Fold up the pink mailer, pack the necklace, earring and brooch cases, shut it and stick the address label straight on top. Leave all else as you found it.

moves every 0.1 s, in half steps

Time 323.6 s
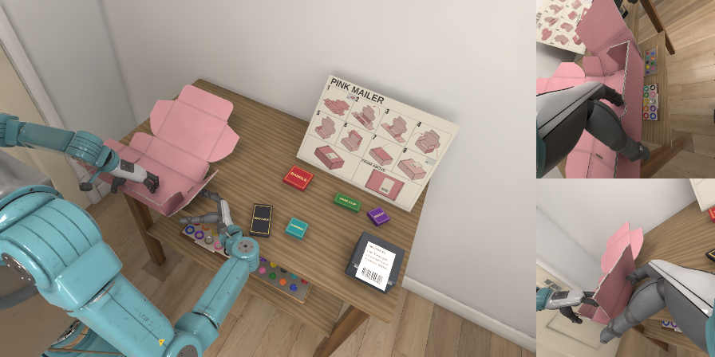C550 R463690385405514529530513594096t515488623i521606624m504606625e468668286 L413702404479597513404483476096t516508623i521400626m504394625e330657415

R543494581480500519500
R537500580475504522500
R532514576474504524500
R529526573477504522500
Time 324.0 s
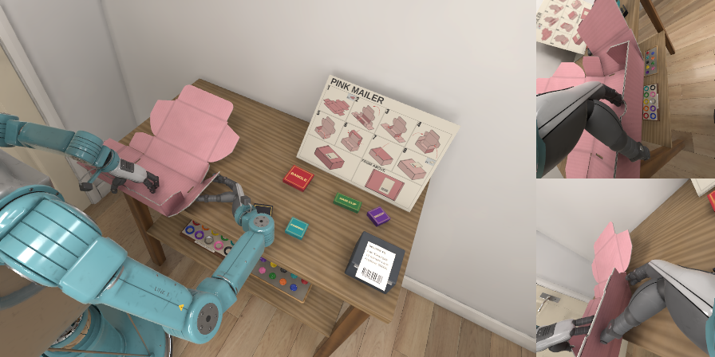C550 R471690401404503528527532591096t514487623i522606624m504606625e475667305 L413702404479597513404483476096t516508623i521400626m504394625e330657415

R526534574477504522500
R520530560480502517500t501501500i499500500
R509518532
R504506509496502501500
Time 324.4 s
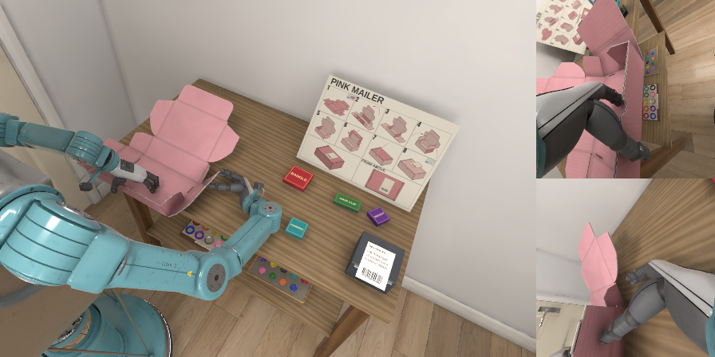C550 R475695413404495529523546586096t514487623i521606624m504606625e477664322 L413702404480597512404483476096t516508623i521400626m504394625e330657415

R500502500t502501501
hold
hold
hold
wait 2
